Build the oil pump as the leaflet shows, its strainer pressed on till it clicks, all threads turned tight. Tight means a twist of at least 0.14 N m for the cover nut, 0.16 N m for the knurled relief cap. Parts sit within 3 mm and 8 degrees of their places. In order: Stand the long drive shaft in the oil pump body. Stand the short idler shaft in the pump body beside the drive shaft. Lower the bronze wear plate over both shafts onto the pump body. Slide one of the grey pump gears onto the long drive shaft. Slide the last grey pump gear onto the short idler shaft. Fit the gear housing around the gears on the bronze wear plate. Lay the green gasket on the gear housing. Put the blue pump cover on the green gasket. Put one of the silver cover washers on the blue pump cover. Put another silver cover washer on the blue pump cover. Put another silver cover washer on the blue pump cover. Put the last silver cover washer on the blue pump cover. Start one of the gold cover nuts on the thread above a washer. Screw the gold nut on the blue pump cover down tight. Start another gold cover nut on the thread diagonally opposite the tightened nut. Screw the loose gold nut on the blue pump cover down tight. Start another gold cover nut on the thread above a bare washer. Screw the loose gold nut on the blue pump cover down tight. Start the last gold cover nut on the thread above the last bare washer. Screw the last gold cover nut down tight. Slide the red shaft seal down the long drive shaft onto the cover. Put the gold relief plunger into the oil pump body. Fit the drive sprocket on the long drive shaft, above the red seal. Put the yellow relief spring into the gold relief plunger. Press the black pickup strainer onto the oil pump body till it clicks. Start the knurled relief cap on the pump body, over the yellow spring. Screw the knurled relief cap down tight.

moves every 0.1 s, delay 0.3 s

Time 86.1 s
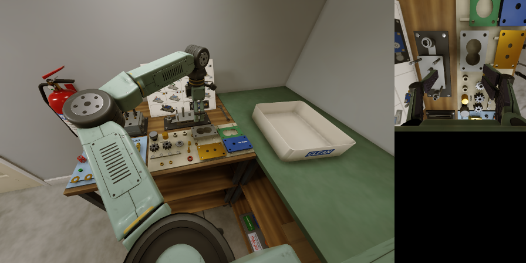C544 R496596381500600501522501402092e438548312

R522518453
R520522456
R517524463
R512524475
R506518489
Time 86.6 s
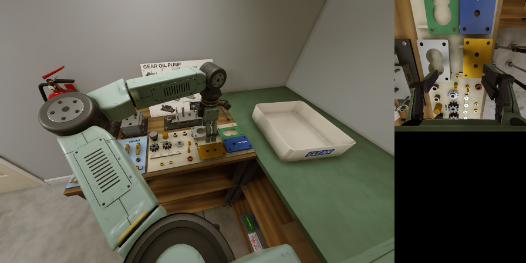C544 R510604353500600501522501402092e433547306

R502511496
hold
R500501500
hold
hold
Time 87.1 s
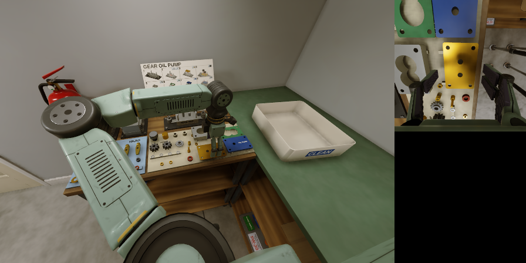C544 R514613344500600500522500402092e431550306

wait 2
R500504500
R499509500500501500500
R499515500
R499518500
R500514500
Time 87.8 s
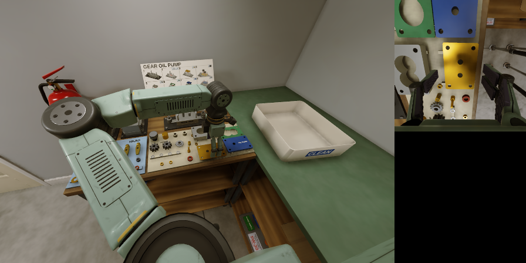C544 R514614344500600500522500402092e431550307

R500508500
R500503500
hold
hold
R500500500500500500484
